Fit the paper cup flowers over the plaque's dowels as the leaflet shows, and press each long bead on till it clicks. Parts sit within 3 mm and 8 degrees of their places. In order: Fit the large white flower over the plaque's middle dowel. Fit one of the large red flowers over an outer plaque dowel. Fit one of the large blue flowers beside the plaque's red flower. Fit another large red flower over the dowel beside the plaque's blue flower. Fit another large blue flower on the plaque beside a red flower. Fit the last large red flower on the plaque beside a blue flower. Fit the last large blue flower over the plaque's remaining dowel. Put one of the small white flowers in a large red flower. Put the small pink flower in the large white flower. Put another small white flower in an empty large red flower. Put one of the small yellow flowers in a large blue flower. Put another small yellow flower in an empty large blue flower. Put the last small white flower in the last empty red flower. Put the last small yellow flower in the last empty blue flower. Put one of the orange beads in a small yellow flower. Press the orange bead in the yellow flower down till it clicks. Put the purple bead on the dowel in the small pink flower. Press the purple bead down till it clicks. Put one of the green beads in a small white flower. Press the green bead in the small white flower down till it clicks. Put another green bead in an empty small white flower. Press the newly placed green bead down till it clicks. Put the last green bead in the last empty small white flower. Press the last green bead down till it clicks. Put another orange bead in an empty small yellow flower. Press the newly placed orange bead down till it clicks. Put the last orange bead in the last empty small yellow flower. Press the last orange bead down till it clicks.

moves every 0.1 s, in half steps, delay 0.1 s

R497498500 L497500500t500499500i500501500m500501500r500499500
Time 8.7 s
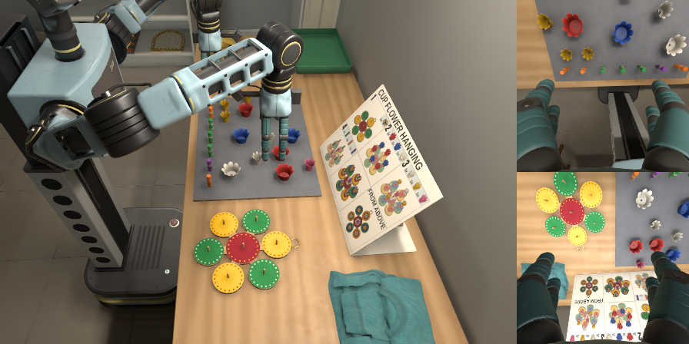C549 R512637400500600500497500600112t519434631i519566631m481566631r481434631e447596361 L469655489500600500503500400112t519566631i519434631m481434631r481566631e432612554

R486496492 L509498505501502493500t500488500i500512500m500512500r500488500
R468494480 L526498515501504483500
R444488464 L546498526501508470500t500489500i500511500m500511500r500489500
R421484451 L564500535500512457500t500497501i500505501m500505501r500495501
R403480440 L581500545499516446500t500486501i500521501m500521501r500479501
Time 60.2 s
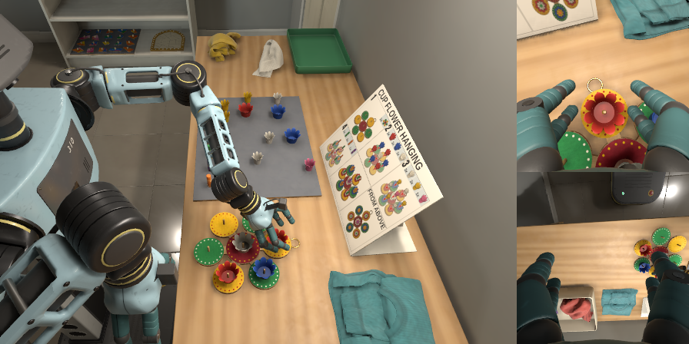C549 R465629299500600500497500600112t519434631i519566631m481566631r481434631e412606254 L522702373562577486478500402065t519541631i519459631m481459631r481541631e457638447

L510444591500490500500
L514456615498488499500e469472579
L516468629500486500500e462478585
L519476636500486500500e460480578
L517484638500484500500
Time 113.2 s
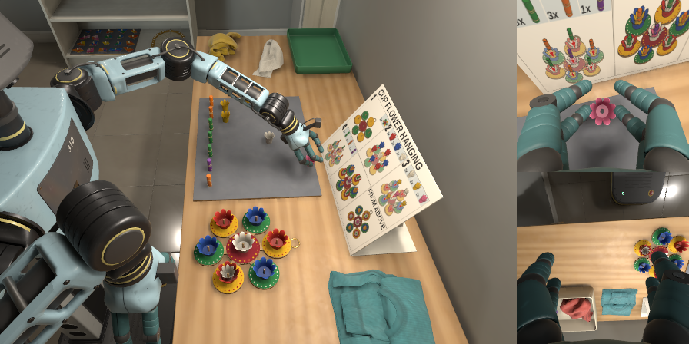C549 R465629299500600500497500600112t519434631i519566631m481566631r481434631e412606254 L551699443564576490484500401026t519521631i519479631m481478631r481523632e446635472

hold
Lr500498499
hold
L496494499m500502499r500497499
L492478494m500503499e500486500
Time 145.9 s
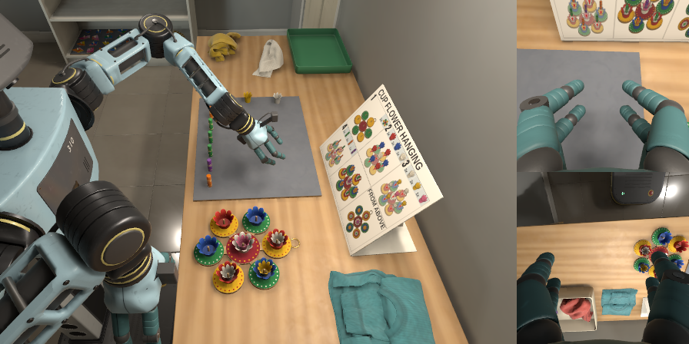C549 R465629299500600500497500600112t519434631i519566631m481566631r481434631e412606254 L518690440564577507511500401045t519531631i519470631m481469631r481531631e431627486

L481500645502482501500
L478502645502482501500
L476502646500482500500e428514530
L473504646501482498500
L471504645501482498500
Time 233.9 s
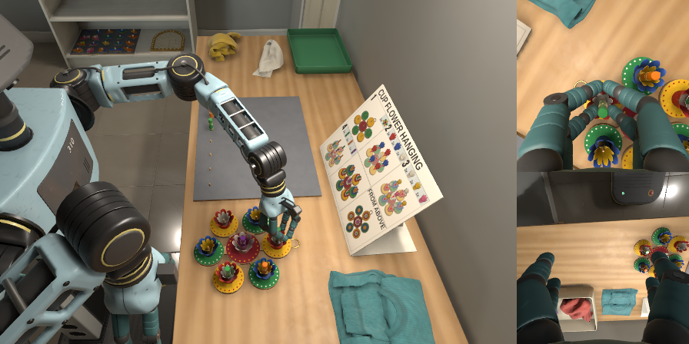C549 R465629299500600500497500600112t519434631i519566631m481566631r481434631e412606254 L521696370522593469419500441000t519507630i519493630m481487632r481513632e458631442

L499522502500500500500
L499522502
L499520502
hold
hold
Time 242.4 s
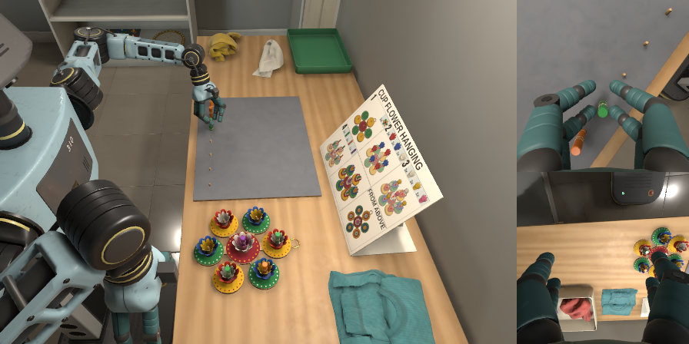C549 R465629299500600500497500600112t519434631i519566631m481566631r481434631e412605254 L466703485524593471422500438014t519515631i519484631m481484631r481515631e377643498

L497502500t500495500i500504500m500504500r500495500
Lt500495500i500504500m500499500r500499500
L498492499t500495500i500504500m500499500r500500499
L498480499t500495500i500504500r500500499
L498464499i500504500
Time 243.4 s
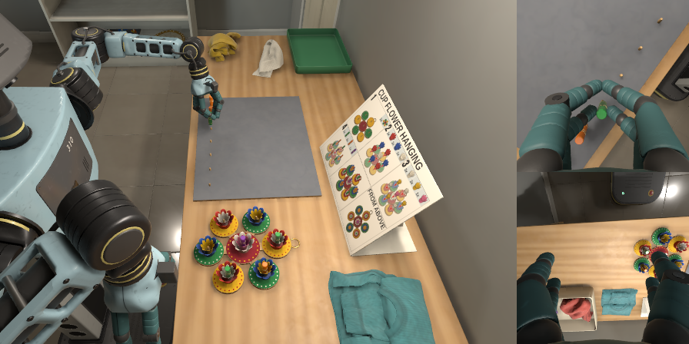C549 R465629299500600500497500600112t519434631i519566631m481566631r481434631e412605254 L466696485524592470422500438000t519505631i519493631m481486631r481512630e376643498

hold
hold
L500480490e503506500
L503462477
L507448452t500497499
L510446425i500504498
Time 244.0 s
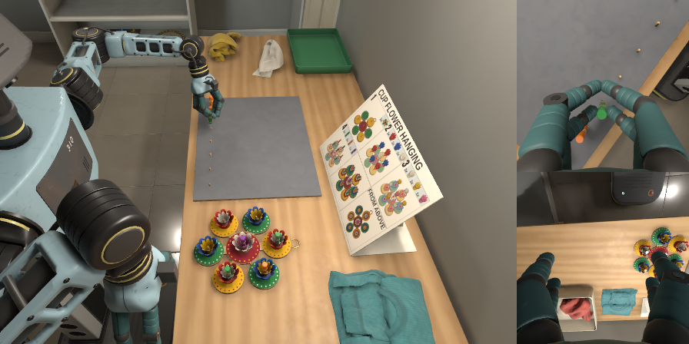C549 R465629299500600500497500600112t519434631i519566631m481566631r481434631e412605254 L466693484524592470422500437000t519504631i519492631m481486631r481512630e376643498

L516452398
L520460379500502500500
L522470368t500498499
L522476360501504498500
L522484358
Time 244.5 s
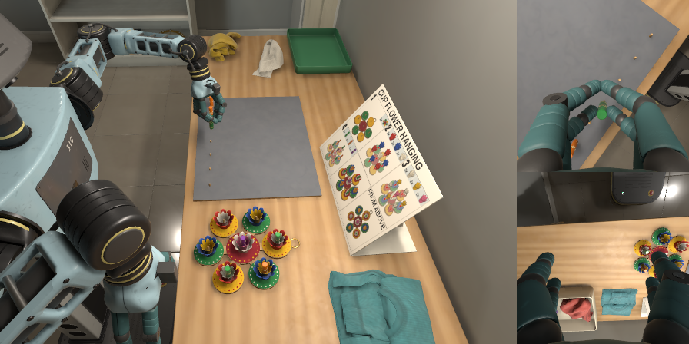C549 R465629299500600500497500600112t519434631i519566631m481566631r481434631e412605254 L470685465524593471422501438000t519504631i519492631m481486631r481512630e383640499

L522488358
L522494358
L522496355498502499500
L523500356500504497500e619450474
L522504355
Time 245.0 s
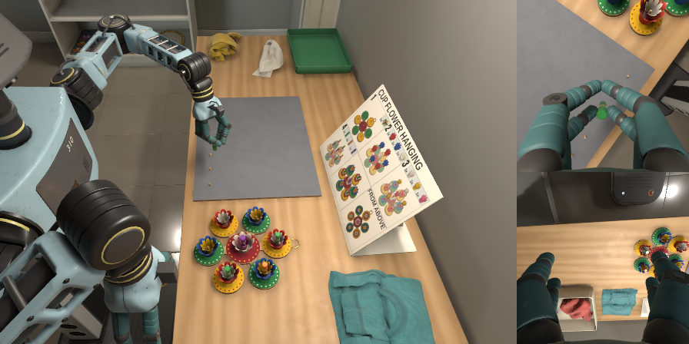C549 R465629299500600500497500600112t519434631i519566631m481566631r481434631e412605254 L475682434524593472421502439000t519505631i519492631m481486631r481512630e406631498

L522508358
L521512359
L521516359498502499500
L522520360498504499500
L522524368500504497500i500503498e609478405
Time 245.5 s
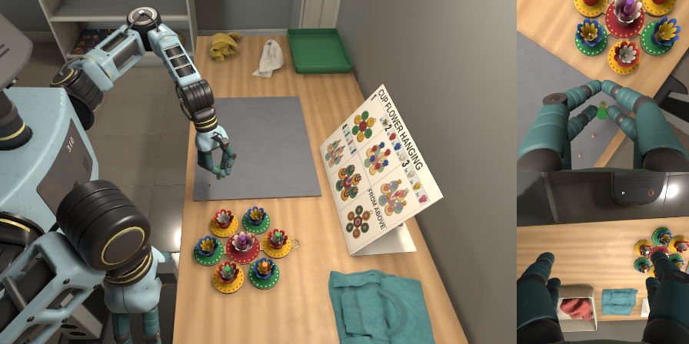C549 R465629299500600500497500600112t519434631i519566631m481566631r481434631e412606254 L480684409524593473420503440000t519505631i519492631m481486631r481512630e426624489

L519530381
L514534404t500498498
L508538431
L503528460
hold
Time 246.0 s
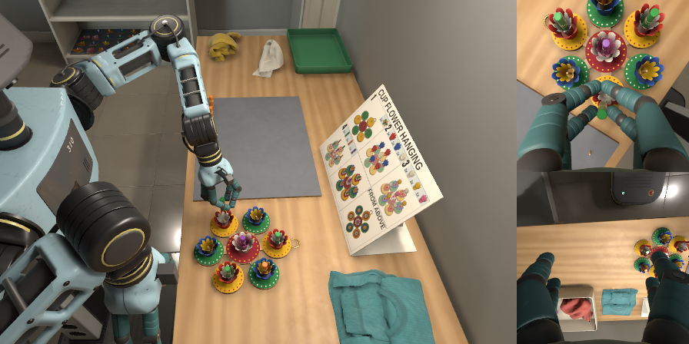C549 R465629299500600500497500600112t519434631i519566631m481566631r481434631e412606254 L484691386524593473419503441000t519505630i519491630m481486631r481512630e446622470

hold
L500502500
hold
hold
hold
hold
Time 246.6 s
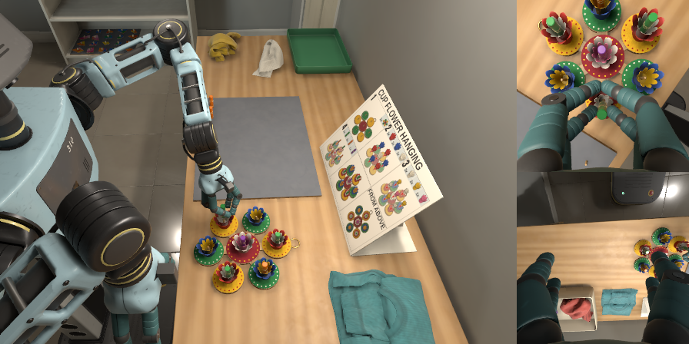C549 R465629299500600500497500600112t519434631i519566631m481566631r481434631e412606254 L484692384524593472419504441000t519505630i519492630m481486631r481512630e446622470

hold
L498500503
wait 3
L498506503
L496514502
L496520502
L497522500
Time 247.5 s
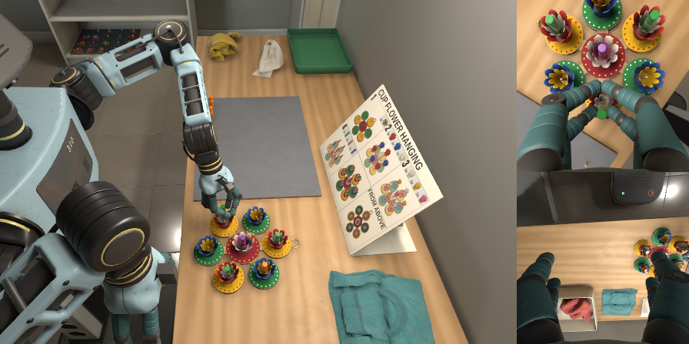C549 R465629299500600500497500600112t519434631i519566631m481566631r481434631e412606254 L484694385524593472419503441000t519505630i519492630m481486631r481512630e446623470

L499522502
L499520502
L497520500
L497522500
L497522500
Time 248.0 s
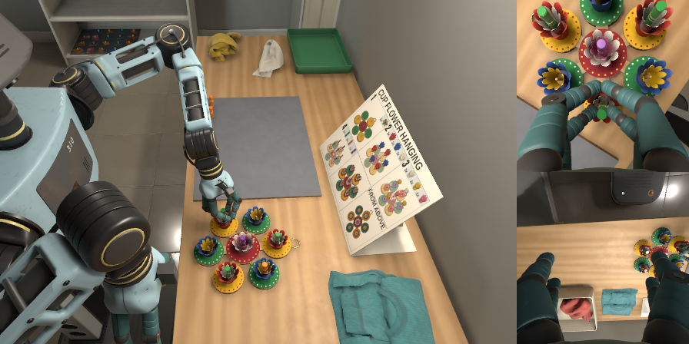C549 R465629299500600500497500600112t519434631i519566631m481566631r481434631e412606254 L484698385524593472419504442000t519505630i519492630m481486631r481512630e447625469

L499520502
L499514502
hold
hold
hold
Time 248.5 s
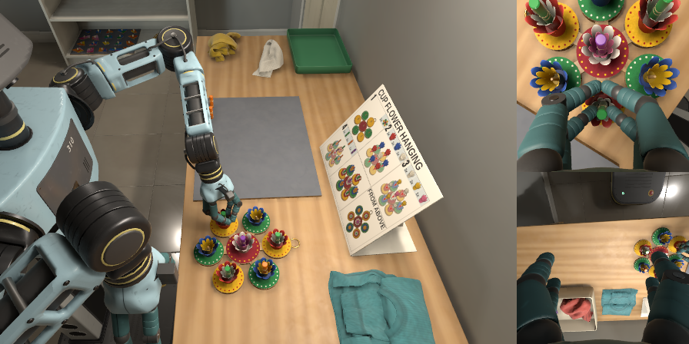C549 R465629299500600500497500600112t519434631i519566631m481566631r481434631e412606254 L484701385524593472419504442000t519505630i519492630m481486631r481512630e447626469

hold
Lt500500499i500502499m500504499r500497499
Lt500507501i500495500m500500499r500501500
Lt500514501i500489501m500495500r500506501
Lt500515501i500487501m500494500r500507500
Lr500506500
Lt500504500i500496500
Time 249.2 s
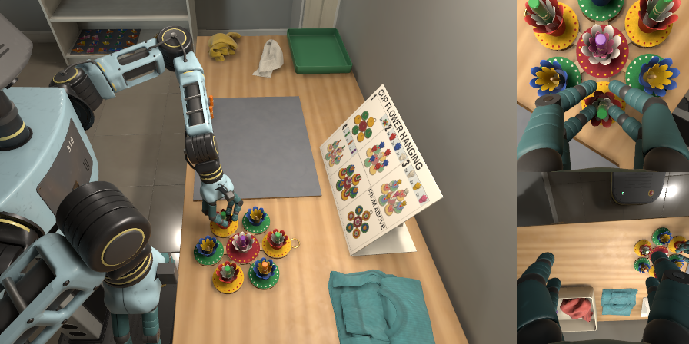C549 R465629299500600500497500600112t519434631i519566631m481566631r481434631e412606254 L484702385524593472419504441018t519517631i519483631m481483631r481517631e447627469

hold
hold
L499488502
L499468502t500499500i500501500
L491460498499500502500
L482464491495500504500
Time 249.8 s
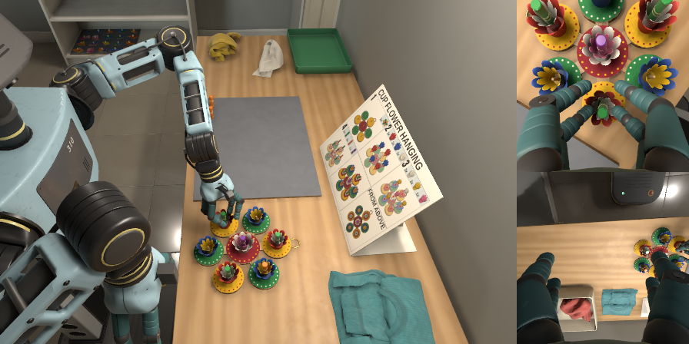C549 R465629299500600500497500600112t519434631i519566631m481566631r481434631e412606254 L484699385524593472419503441025t519521631i519480631m481480631r481520631e447625470

L477480487494500505500e497490500
L480496487
L486508492
L492516497
L494520501
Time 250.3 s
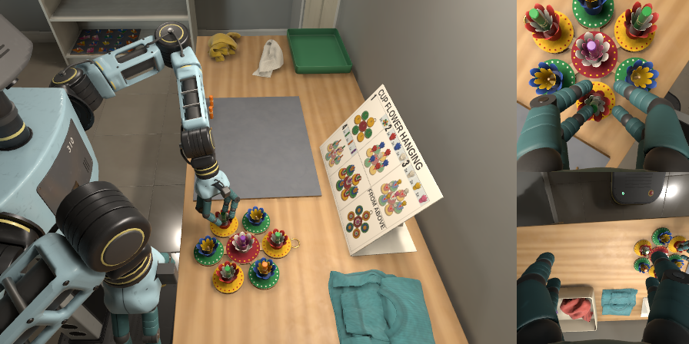C549 R465629299500600500497500600112t519434631i519566631m481566631r481434631e412606254 L481697382522593470419500441024t519520631i519480631m481480631r481520631e447624469

L496526502
L496526502
Lm500498502
L497522500m500497503
hold
